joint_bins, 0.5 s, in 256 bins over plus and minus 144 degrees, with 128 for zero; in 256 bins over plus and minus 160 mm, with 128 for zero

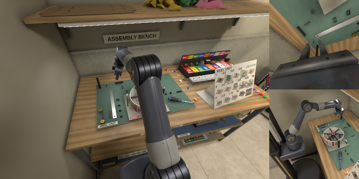R joints -5 49 50 11 65 107, 697 97 181, 26 20 -95, -94 28 -20, 31. Torso joints 519. Base. Camera 21 134 688, 69 -18 -70, -25 -97 0

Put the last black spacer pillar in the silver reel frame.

123 141 107 139 131 141 72 128 128 128 128
